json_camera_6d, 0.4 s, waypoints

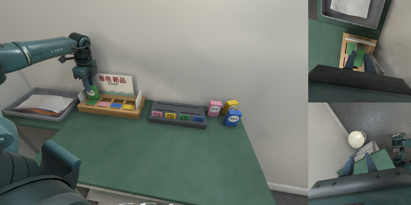R 436 137 304, 17 66 73, -51 69 -51, 32. L -310 -75 676, -12 74 66, 18 -64 75, 26. Base. Head 30 40. Camera 485, 0 -77 -64
{"right": {"position": [0.436, 0.137, 0.304], "rotation": [0.842, 0.286, -0.457, -0.512, 0.690, -0.511], "gripper": 0.032}, "left": {"position": [-0.310, -0.075, 0.676], "rotation": [-0.976, -0.210, 0.051, 0.176, -0.638, 0.750], "gripper": 0.026}, "base": [0.000, 0.000, 0.000], "head": [0.523, 0.700]}

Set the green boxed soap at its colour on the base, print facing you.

{"right": {"position": [0.436, 0.137, 0.304], "rotation": [0.842, 0.286, -0.457, -0.512, 0.690, -0.511], "gripper": 0.032}, "left": {"position": [-0.309, -0.072, 0.678], "rotation": [-0.976, -0.210, 0.051, 0.176, -0.638, 0.750], "gripper": 0.022}, "base": [0.000, 0.000, 0.000], "head": [0.521, 0.700]}
